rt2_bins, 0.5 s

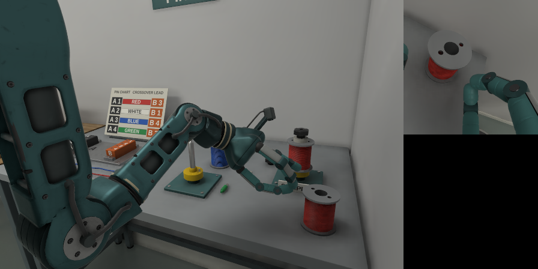R 439 -134 109, 21 -79 -57, -97 -26 0, 51, tips 0 -87 151, 7 4 151, -6 3 151. Base. Camera -3 -329 377, 68 66 -31, 68 -73 -6

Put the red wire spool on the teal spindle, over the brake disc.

0 131 121 113 128 128 128 193 128 128 128 128 128 128 128 128 128 128 128 128
